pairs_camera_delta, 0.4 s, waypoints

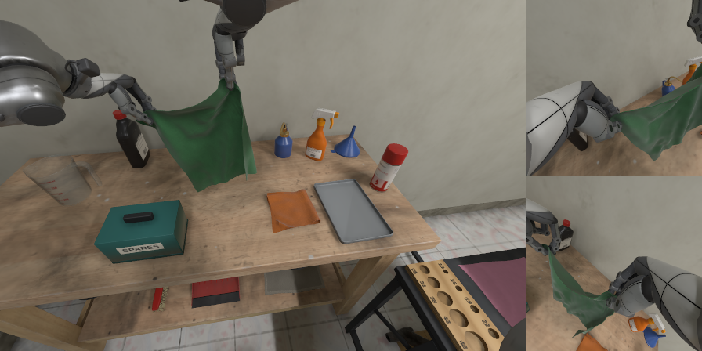R -74 -206 473, 0 74 67, -31 -64 71, 0, tips 18 45 133, 25 60 135, 7 59 134, -11 47 61. L -288 -143 532, 31 59 75, -1 79 -61, 0, tips 18 -45 133, 25 -59 135, 7 -57 134, -11 -47 60. Base. Head -8 42. Camera 734, 0 -74 -67

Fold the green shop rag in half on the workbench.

R: position x=+5 y=+26 z=+6 rotation rx=+0.1 ry=-6.2 rz=-5.8 grip=+1 thumb thumb_x=+0 thumb_y=+3 thumb_z=-1 index index_x=+0 index_y=-2 index_z=-1 middle middle_x=+0 middle_y=-1 middle_z=-1 ring ring_x=+0 ring_y=+0 ring_z=+0 | L: position x=-5 y=-1 z=-6 rotation rx=-1.9 ry=+1.2 rz=+9.8 thumb thumb_x=+1 thumb_y=-12 thumb_z=-5 index index_x=-1 index_y=+7 index_z=-3 middle middle_x=-1 middle_y=+6 middle_z=-3 ring ring_x=+0 ring_y=+1 ring_z=+0 | base forward=+0 left=+0 turn_left=+0.0
